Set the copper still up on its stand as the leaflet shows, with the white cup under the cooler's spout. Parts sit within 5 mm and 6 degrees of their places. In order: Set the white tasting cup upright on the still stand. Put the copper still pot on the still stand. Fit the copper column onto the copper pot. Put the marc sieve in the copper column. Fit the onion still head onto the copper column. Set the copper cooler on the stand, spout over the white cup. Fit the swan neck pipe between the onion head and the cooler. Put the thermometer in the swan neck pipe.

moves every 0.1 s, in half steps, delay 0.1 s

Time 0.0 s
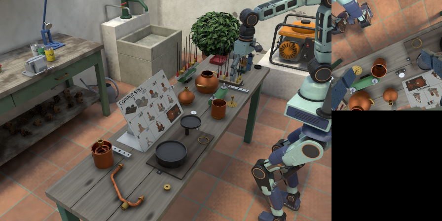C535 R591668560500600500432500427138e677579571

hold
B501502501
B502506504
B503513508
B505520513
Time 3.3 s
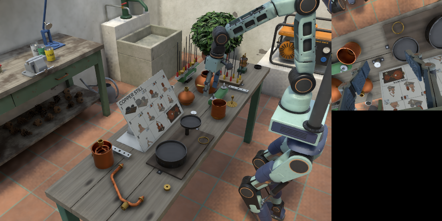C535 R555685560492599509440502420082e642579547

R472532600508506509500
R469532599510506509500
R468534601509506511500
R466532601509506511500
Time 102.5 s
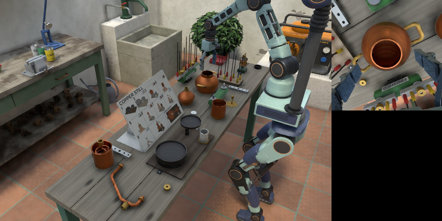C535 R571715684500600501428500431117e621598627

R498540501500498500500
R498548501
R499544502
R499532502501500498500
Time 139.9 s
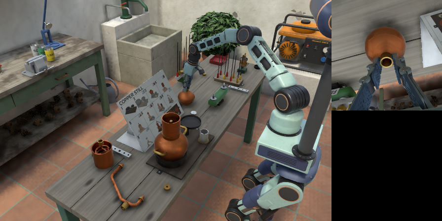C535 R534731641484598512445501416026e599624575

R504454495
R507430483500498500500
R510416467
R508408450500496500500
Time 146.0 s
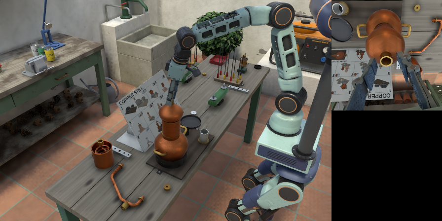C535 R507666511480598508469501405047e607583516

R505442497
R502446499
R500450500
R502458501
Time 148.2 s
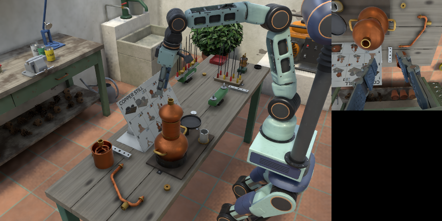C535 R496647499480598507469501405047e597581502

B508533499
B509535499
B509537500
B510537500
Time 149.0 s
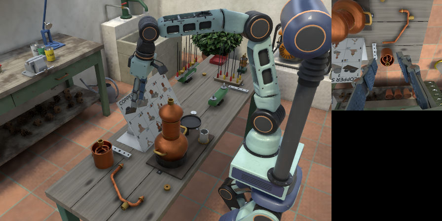C535 R472647478480598508468501405047e574581480

B510538500
B509538499
B509537499
B509536500
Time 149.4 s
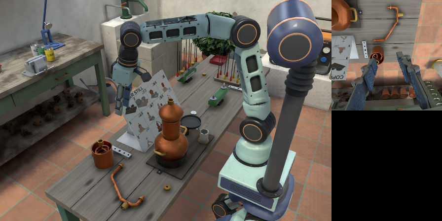C535 R459647466480598508468501405047e561581468

B509535500
B509533499
B508531499
B507529500
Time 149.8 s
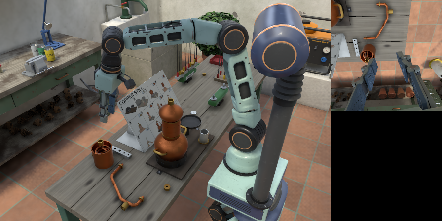C535 R448647455480598508468501405047e549581458

B507526500
B506524499
B505521499
B505519500
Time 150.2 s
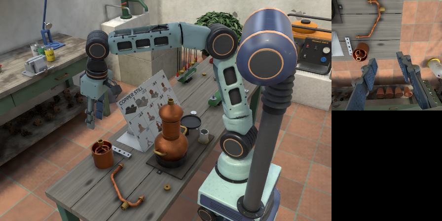C535 R439647448480598508468501405047e540581449

B504515500
B503513500
B502509500
B502506500
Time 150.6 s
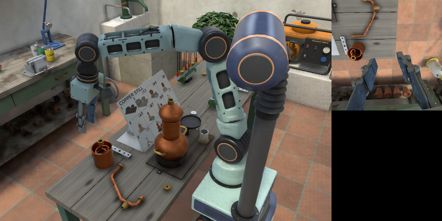C535 R433647443480598508468501405047e535581445

hold
hold
hold
hold
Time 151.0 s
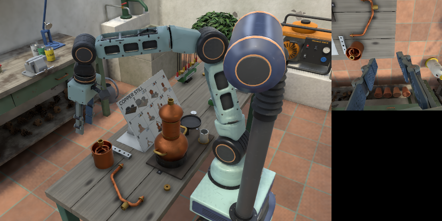C535 R432647442480598508468501405047e534581444

hold
R497510510500498500500
R496520522501496498540
R492534539501492496540
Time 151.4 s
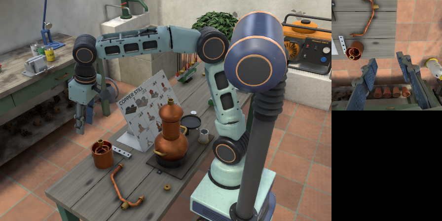C535 R432649443480598508469501405047e534581444

R490548555501486496540
R486556567502480494540
R486560575502478492540
R485564579502476492540
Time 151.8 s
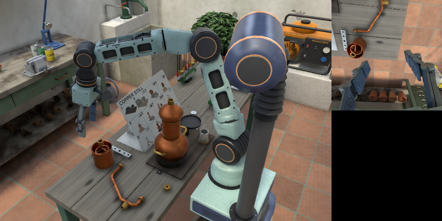C535 R430659456484598507480503402088e530583449

R485562579502474494535
R485562579500472492500
R484562581500472492500
R484562581500472492500
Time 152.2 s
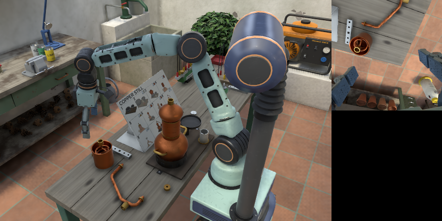C535 R427674473489599504501504400129e522589460

R486558577502472494500
R484562581502472494500
R484564581500472494500
R486566577500474494500
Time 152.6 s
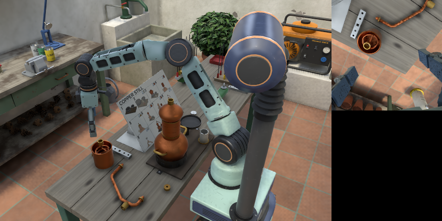C535 R424687491494600502523503403130e514599471

R487568571500476494500e468562551
R488570561499478496500
R489574551499482496500
R493564531501488498500
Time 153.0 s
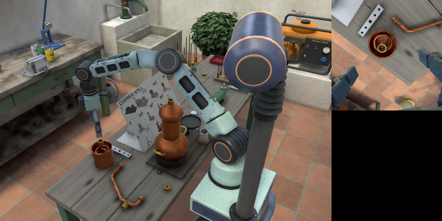C535 R421703505499600500540500408129e506613483

R497546512502492501500
R501524504502496501500
hold
hold
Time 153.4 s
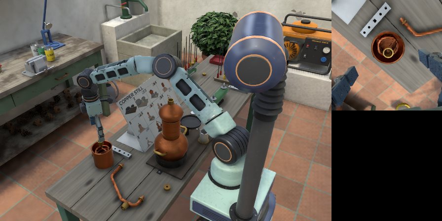C535 R421711508500600500545500411130e503619486

hold
R501520498
R501542496
R502556494
R502560494
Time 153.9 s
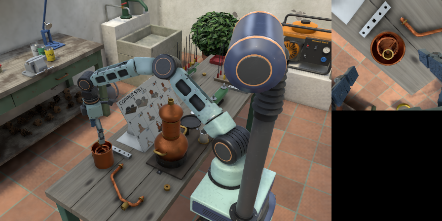C535 R421715508500600501545500411130e502620486

R501556496500500500500
R501554498
R500554500
R500552500
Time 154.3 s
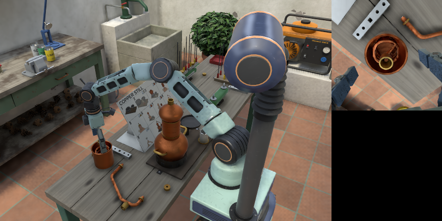C535 R421728507501600500545500411130e500624488

R500544500
R500534500500500500460
R500520500500500500460
R500508500500500500460
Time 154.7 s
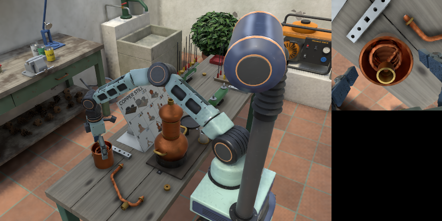C535 R421738507501600500545500411129e498629489

R500502500500500500466
hold
hold
hold
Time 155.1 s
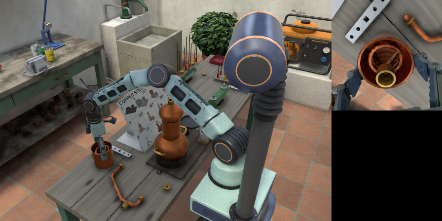C535 R421739507501600500545500411096e497630489

hold
R498474501
R498444501
R496410505e519464493
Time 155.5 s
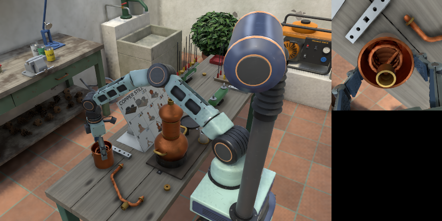C535 R421738507501600500545500411096e498629489

R498390506e521460492
R500376508e520458487
R503370511e520460483
R508366515502506501500e518460482
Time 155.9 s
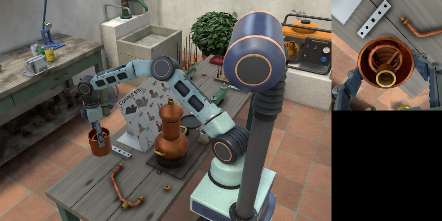C535 R421715508501600500545500410096e502621487

R512368516502514501500
R517374520500528500500
R524380526500544500500
R531390530500552500500
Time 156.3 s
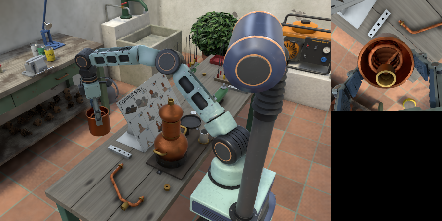C535 R423687512500600500534500406096e506613483

R538398532500554500500
R546414535500554500500
R555428539502554499500
R563442542502554499500
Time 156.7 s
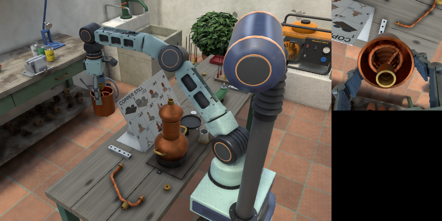C535 R431665519500600500494500400096e510607480

R568452545500554500500
R572468544500554500500
R574480541500554500500
R577488537502554499500
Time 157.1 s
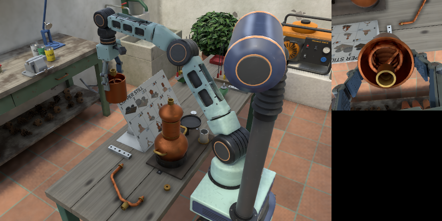C535 R446655528500600501454501411096e518602480

R577494535502554499500e551472496
R578502533500554500500e550474494
R576510531500552500500e543476488
R576516527500554500500
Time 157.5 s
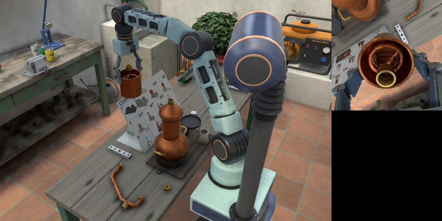C535 R463654536500600501422501437096e529595478

R576520525500554500500
R575524522500554500500
R573530522501554498500
R573534520501554498500
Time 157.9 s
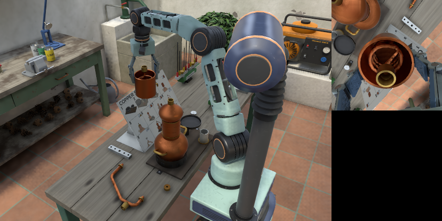C535 R479659542500600502403500474096e538590474

R572538517500554500500
R573540515500554500500
R573544515500554500500
R573546513500552500500
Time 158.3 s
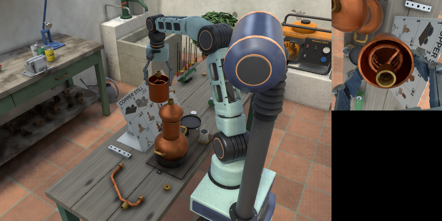C535 R495668546501600502401500516096e543587471

R577550514500552500500
R577554514500554500500
R581560516500554500500
R581564516500552500500
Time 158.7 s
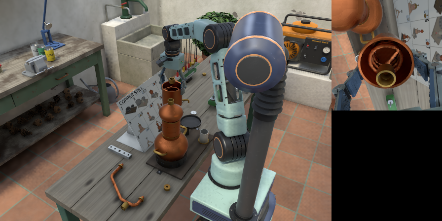C535 R512680549501600502416500555096e546586470

R579570515500552500500
R567574514500546500500
R553572511501536498500e510514528
R529558507501522498500
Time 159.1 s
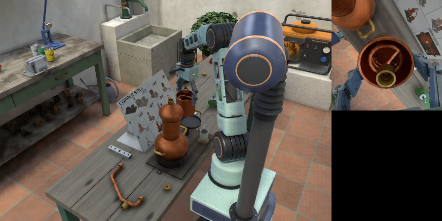C535 R529696552501600501443499582096e549588474

R510542501500510500500
R501522498
hold
hold
